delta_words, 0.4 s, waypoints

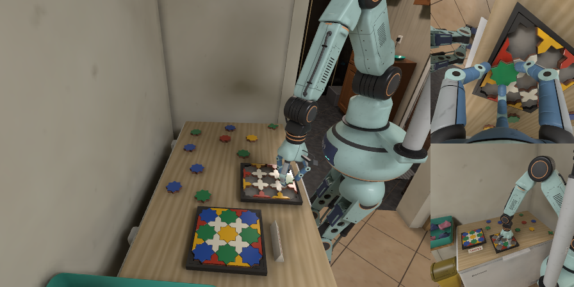R 248 539 650, 0 100 0, -100 0 10, 49, tips 0 -32 147, 29 17 147, -28 16 147. Base. Camera 591, -1 52 85, 100 1 0

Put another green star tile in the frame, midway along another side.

R up 2 open 10t500493500i505503500m494504500 B500500500
